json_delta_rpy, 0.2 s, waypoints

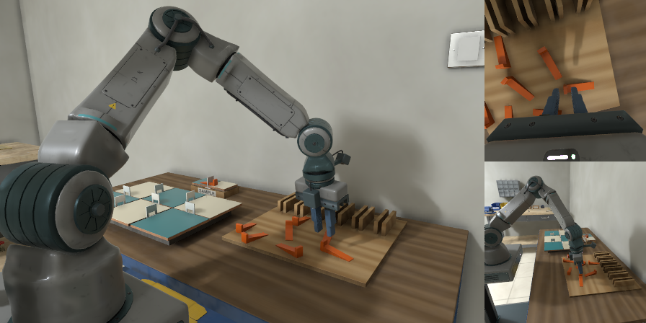R 556 -179 885, 20 -4 -98, -20 -98 0, 24. Base. Camera -132 -457 1202, 78 59 -21, 60 -80 -2

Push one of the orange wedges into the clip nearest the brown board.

{"arm": {"position": {"x": 0.0, "y": 0.2, "z": -2.0}}}
